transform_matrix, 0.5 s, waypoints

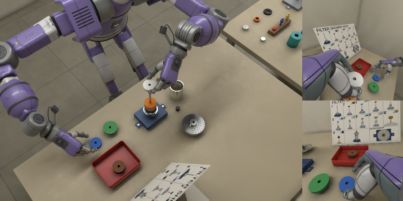R 472 -390 36, 0 64 -76, 100 0 0, 35, tips 15 12 124, 15 81 126, 6 44 74, -10 40 66. L 496 -117 228, -33 -55 -77, -87 50 1, 26, tips 16 -18 124, 15 -74 125, 7 -44 67, -10 -41 59. Base. Camera 1044 -469 1142, -45 29 -84, 57 82 -2
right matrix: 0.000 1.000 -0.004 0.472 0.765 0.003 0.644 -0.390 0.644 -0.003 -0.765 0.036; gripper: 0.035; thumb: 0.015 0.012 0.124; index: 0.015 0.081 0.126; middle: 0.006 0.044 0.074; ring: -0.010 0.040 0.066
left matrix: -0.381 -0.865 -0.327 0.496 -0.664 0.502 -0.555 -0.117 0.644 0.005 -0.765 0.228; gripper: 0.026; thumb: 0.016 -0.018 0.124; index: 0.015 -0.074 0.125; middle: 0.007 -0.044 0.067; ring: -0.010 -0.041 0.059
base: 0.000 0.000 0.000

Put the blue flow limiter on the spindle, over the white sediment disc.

right matrix: 0.004 1.000 0.003 0.471 0.766 -0.005 0.643 -0.375 0.643 0.000 -0.766 0.014; index: 0.015 0.082 0.126; middle: 0.006 0.044 0.073; ring: -0.010 0.040 0.065
left matrix: -0.381 -0.865 -0.327 0.495 -0.663 0.502 -0.555 -0.116 0.644 0.005 -0.765 0.218; gripper: 0.011; thumb: 0.015 -0.024 0.123; index: 0.016 -0.068 0.124
